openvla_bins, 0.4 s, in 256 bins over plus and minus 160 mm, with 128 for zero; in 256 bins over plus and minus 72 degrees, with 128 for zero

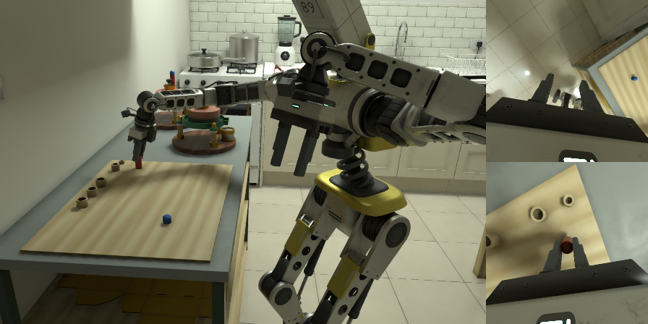R -372 -18 1447, -27 87 41, 26 -34 90, 21. L 83 5 754, -26 95 17, -63 -30 71, 50. Base. Camera 575, 2 -93 -37

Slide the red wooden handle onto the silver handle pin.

128 124 127 128 128 128 0 128 128 128 128 128 128 116 128 128 128
